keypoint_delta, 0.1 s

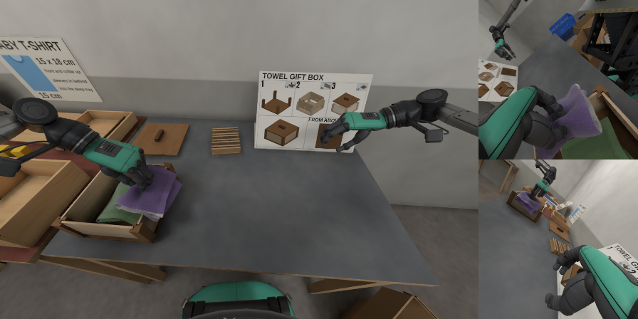R 301 346 379, -34 94 7, -92 -35 20, 43, tips 15 18 124, 24 76 125, 6 76 125, -10 40 66, -22 39 60. L -266 361 236, 3 100 -1, -100 3 8, 11, tips 14 -33 123, 24 -59 126, 6 -60 125, -10 -43 56, -22 -42 51. Base. Head -3 40. Camera 487, 0 74 67, 100 -1 0

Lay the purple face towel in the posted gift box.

R500500500496498501504502499t500500500i500501500m500501500r500500500l500500499 L474518502506500500485501501t503485495i499509497m499507497r500500500l501501500 B500500500
